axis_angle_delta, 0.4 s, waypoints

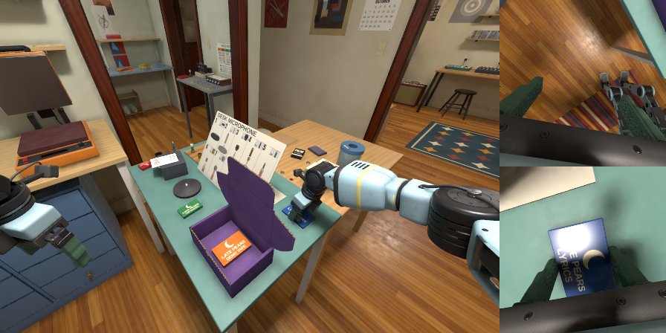R 644 -241 817, 18 13 -97, 54 -84 -1, 73. L 409 336 1037, 2 -1 -100, -30 -96 0, 110. Base. Head -6 36. Camera 170 -9 1388, 81 -8 -59, -10 -100 0

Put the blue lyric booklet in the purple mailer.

right position: -0.7 -0.3 2.2; rotation: -0.44 -0.03 -0.90 0.2; gripper: 6.3
base: 0.0 0.0 0.0
